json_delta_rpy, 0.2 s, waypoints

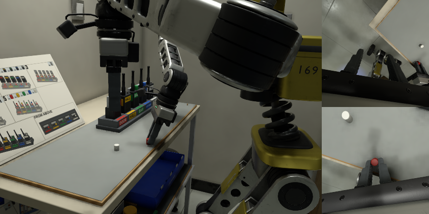R 345 27 831, 32 12 -94, 36 -93 0, 15. L 350 336 1039, 0 0 -100, 33 -94 0, 54. Base. Camera 165 825 1180, 18 -94 -28, -98 -20 4

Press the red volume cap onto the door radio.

{"right": {"position": {"x": 12.7, "y": -13.1, "z": 24.0}, "rotation": {"roll": 0.0, "pitch": 0.0, "yaw": -2.5}, "grip": 0.00}}
